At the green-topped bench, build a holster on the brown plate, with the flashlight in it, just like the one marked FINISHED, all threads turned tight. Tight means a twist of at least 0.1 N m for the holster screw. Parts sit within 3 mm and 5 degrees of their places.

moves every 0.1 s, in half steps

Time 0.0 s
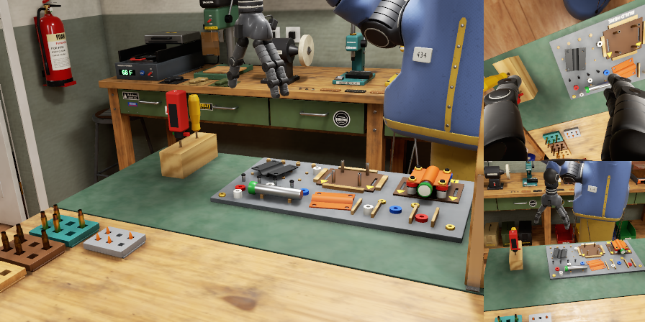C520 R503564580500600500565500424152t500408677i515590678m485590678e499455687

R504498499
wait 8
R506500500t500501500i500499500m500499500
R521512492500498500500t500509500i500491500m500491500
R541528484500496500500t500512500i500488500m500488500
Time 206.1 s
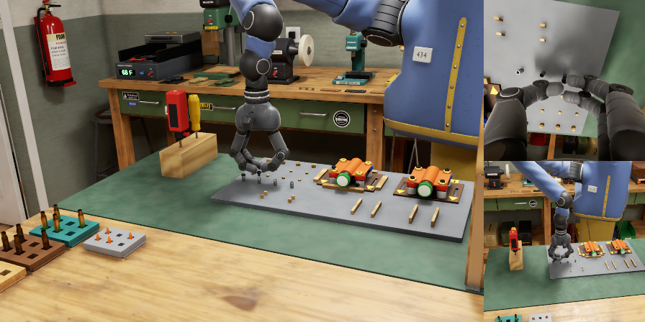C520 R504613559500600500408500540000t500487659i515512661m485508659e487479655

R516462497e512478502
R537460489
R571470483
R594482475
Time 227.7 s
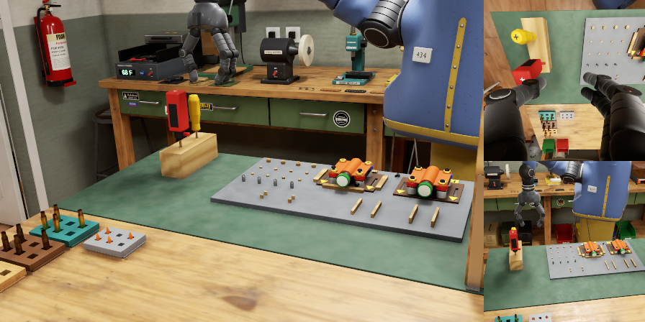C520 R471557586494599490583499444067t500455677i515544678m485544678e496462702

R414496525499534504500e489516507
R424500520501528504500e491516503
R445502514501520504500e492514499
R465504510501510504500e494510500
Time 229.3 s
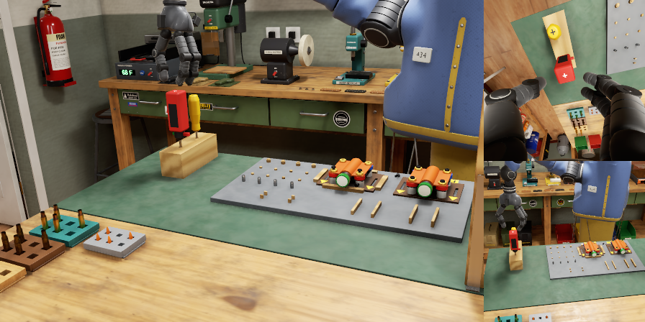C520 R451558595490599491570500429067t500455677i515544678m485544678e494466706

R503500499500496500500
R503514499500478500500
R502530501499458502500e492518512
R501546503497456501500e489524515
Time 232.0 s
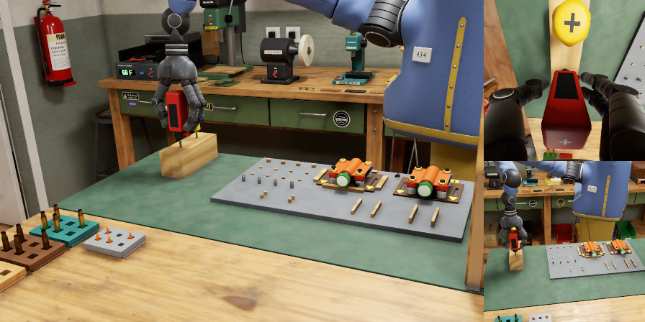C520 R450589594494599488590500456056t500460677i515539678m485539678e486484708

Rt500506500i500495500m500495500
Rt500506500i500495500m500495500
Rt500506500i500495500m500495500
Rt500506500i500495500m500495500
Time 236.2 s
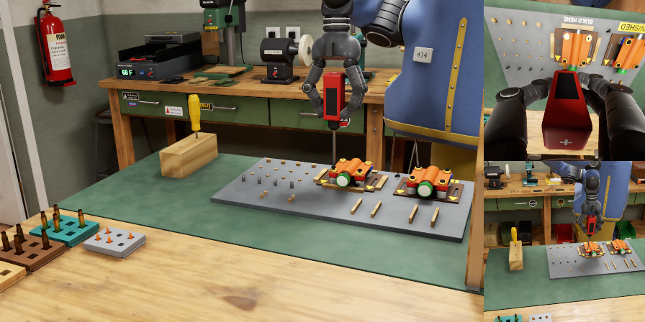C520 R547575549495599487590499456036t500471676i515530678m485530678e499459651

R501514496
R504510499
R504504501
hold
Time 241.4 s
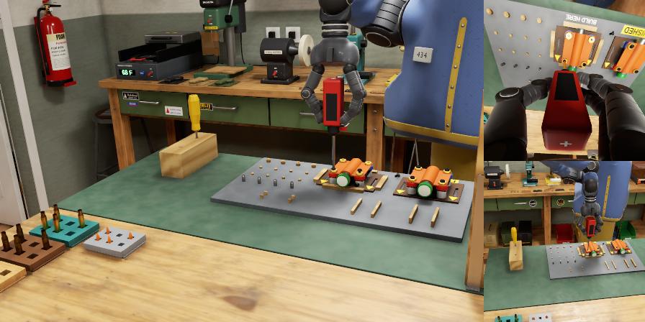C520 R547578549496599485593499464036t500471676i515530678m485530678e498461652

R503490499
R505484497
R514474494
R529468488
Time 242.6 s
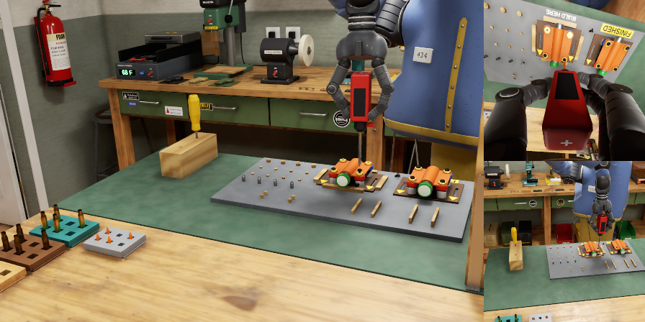C520 R561574542496599485594498467036t500471676i515530678m485530678e505457640

R504496499
hold
R504496499
hold
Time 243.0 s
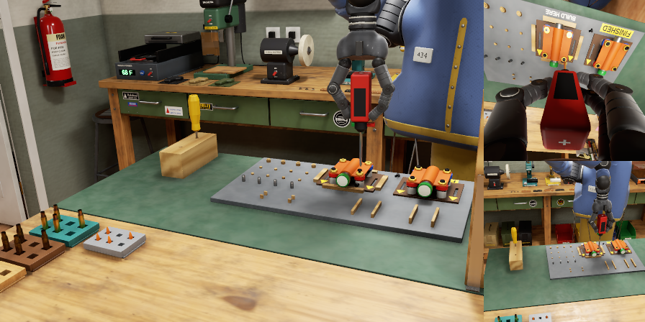C520 R561574541496599485594498467036t500471677i515529678m485529678e505457639

hold
R504504501502500501500
R504512501503500503500
R504516501
R504514501
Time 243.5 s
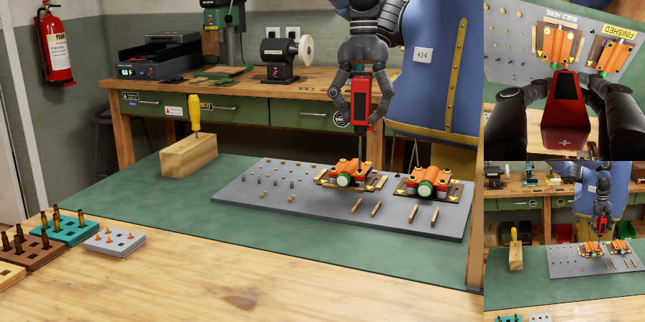C520 R561577541495599486594500467036t500471677i515529678m485529678e505457637

R504508501
R502510501
hold
hold
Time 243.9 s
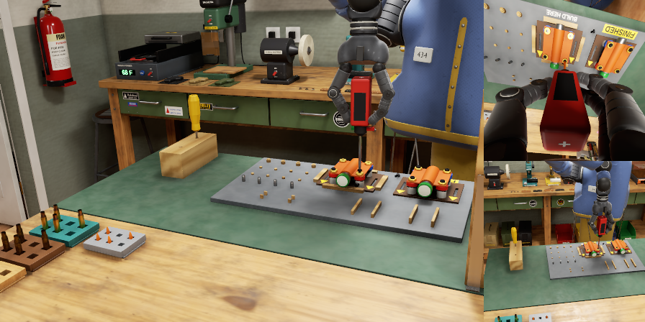C520 R561577542495599486594500467036t500471676i515529677m485529678e505458637

hold
hold
hold
R504510501
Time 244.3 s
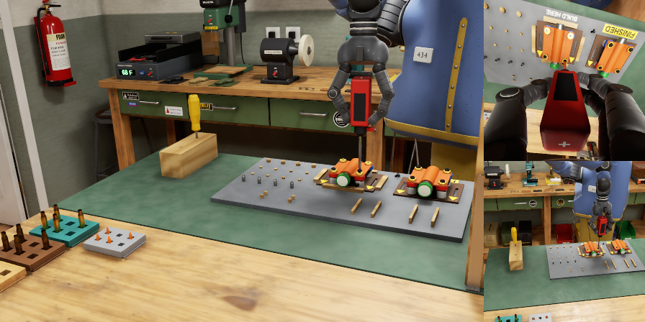C520 R561577542495599486594500467036t500471676i515529677m485529678e505458637

hold
hold
hold
hold
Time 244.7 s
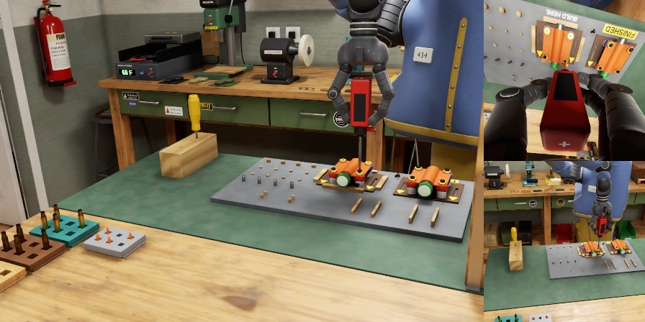C520 R561577542495599486594500467036t500471676i515529677m485529678e505458637

hold
hold
hold
R504508499
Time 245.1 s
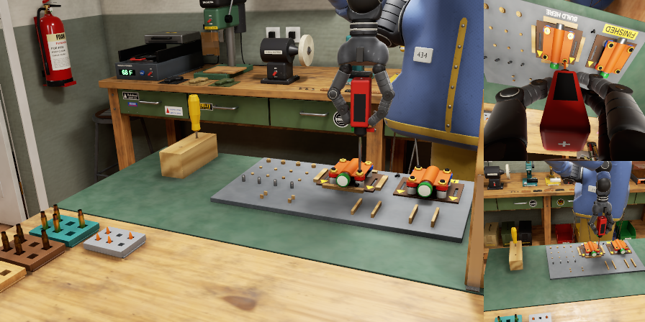C520 R561577542495599486594500467036t500471677i515529677m485529678e505458637

hold
hold
R502508501
hold
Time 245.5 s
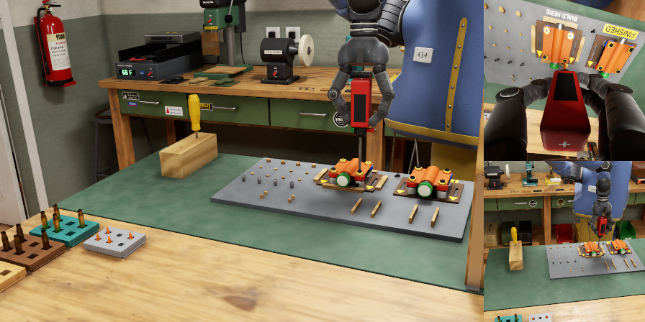C520 R561578541495599486594500467036t500471676i515529677m485529678e505458637

R504508501
hold
hold
hold
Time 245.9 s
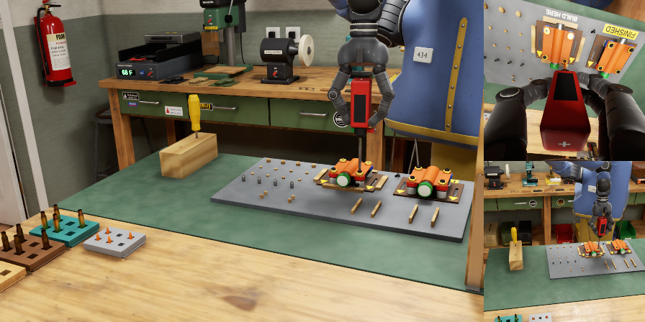C520 R561578542495599486594500467036t500471676i515529677m485529678e505458637

hold
hold
R503508499
hold
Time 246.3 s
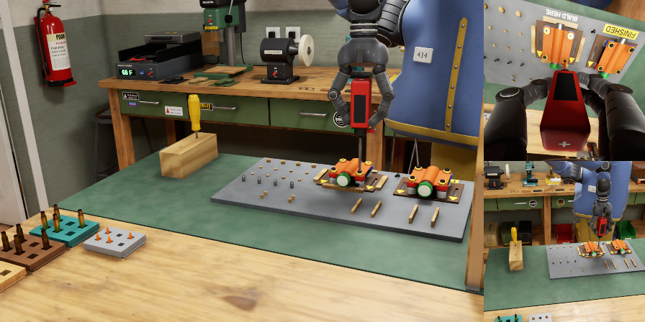C520 R561578541495599486594500467036t500471676i515529677m485529678e505458636

hold
R504508501
hold
hold
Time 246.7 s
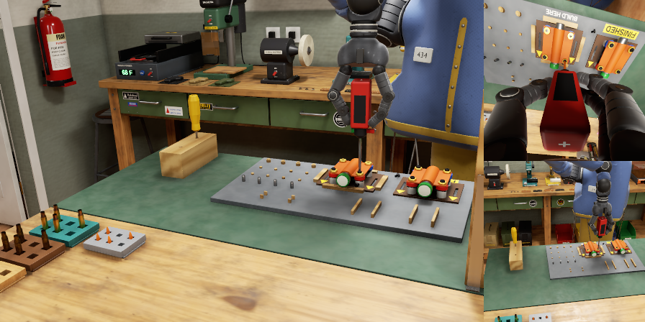C520 R561578541495599486594500467036t500471676i515529677m485529678e505458636

hold
hold
hold
hold
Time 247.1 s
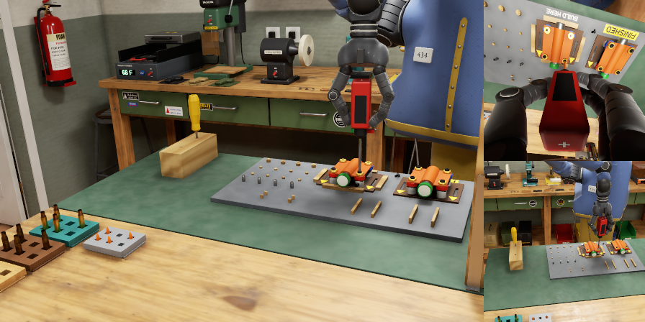C520 R561578541495599486595500468036t500471677i515528677m485530678e505458636

hold
R503504503498498499500
R505500506498492499500
R503498505498488499500
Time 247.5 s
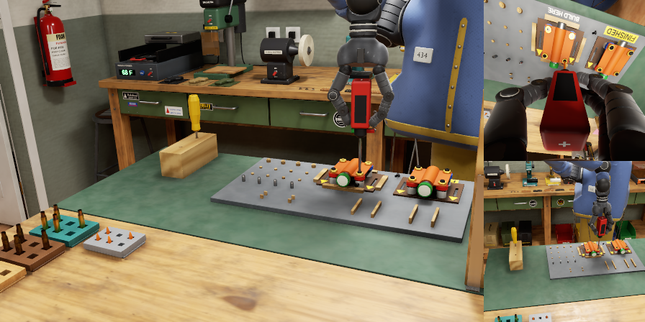C520 R562578542496599485596500473036t500471677i515529677m485530678e504459638

R504496501498488499500e494502513
R504490499500492500500
R504486499500494500500
R501482496500488500500t500522493
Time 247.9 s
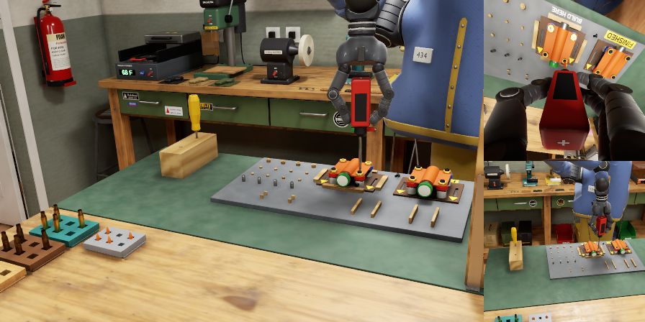C520 R562577542497599484598500480036t500471677i515529678m485529678e504458640

R495480494500476500500
R492486493500460500500
R490494493500450500500e488508519
R487498494500446500500e489508515
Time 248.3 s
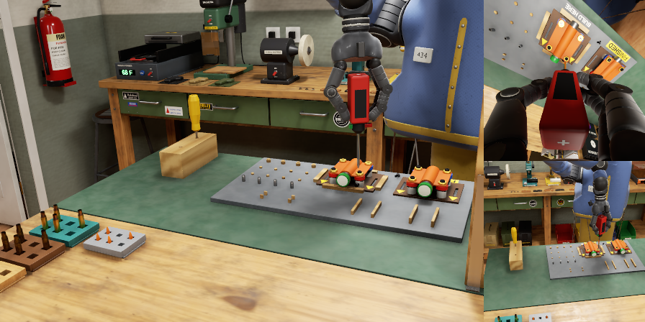C520 R560575541502599484600499508036t500471677i515529678m485529678e502458643

R490498493500446500500e489508513
R492502493500448500500e489510507
R495506494499452502500e491510501
R497504497499472502500
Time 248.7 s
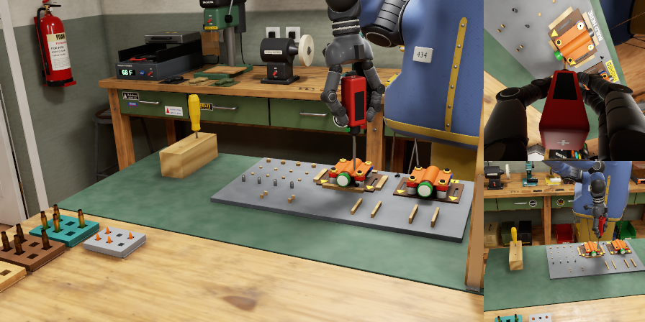C520 R557576539508599486589499546036t500471677i515529678m485529678e501460644

R500500500500492500500
hold
hold
hold
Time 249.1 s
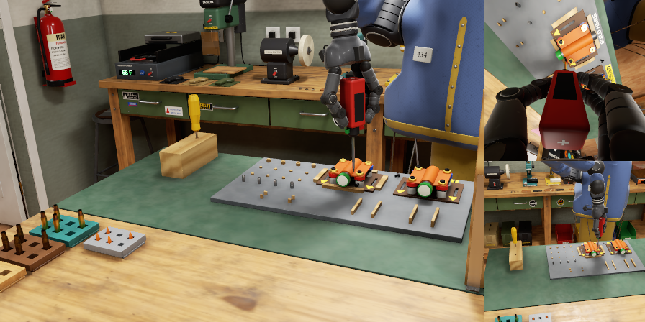C520 R557576539509599486587499549036t500471677i515529678m485529678e500460644

R504508499501500503500
R504520499501498504500
R504526499501500504500
R504524499e497512489
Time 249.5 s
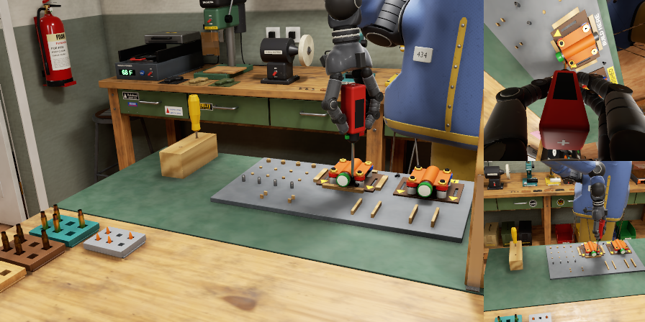C520 R557581539507599487587501550036t500471677i515529678m485529678e500461641

R502522501500500500500e496512492
R502520501
R507510498
R512502495
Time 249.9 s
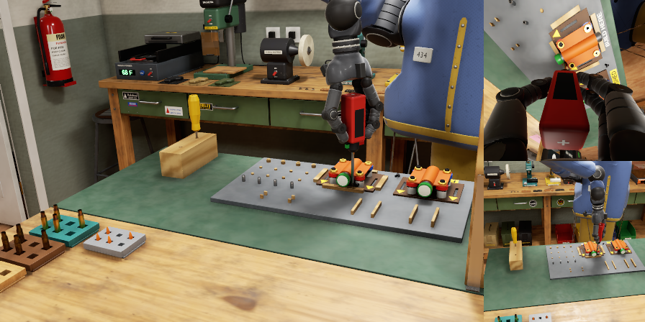C520 R557586539507599487587501550036t500471677i515529678m485529678e500463639

R514496494
R514494496
R514496496
R512496495
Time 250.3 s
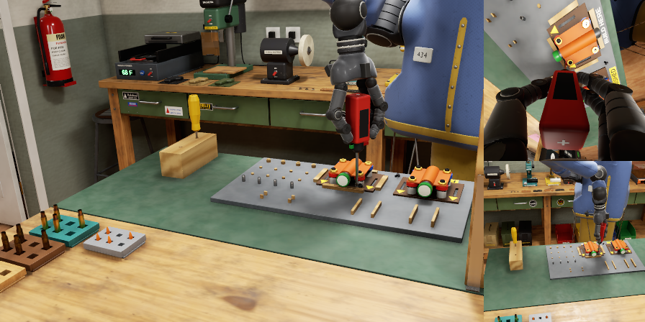C520 R560586538507599487587501550036t500471677i515529678m485529678e501463637

R513496494
R514496494
R514496496
R512496495
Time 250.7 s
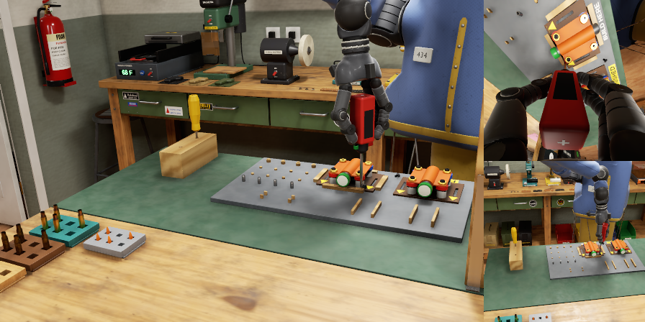C520 R562586537507599487587501550036t500471677i515529678m485529678e502463635

hold
hold
hold
hold
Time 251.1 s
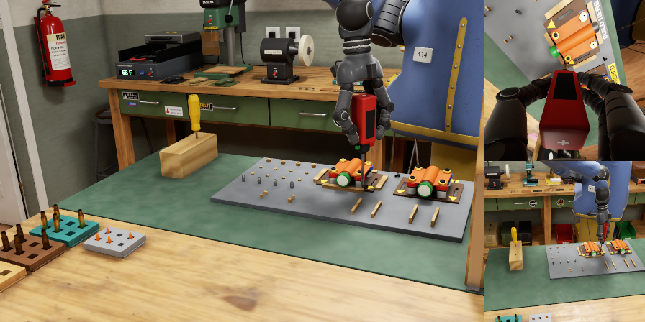C520 R562586537507599487587501550036t500471677i515529678m485529678e502463635

hold
R503484499
R501470498
R501464498500510500500
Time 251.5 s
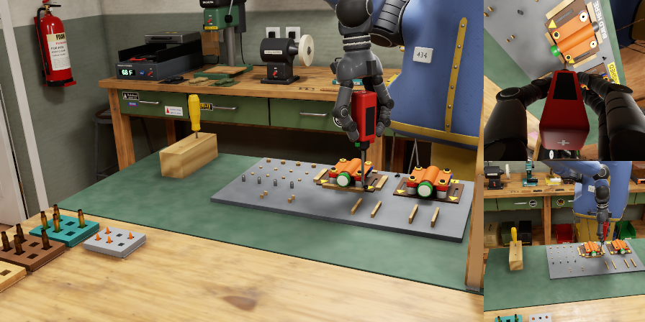C520 R562583536507599487587501550036t500471677i515529678m485529678e502462636

R502468501500522500500e508486509
R502478501500540500500e508488502
R506486502500558500500e508494494
R508490502500564500500e508498488
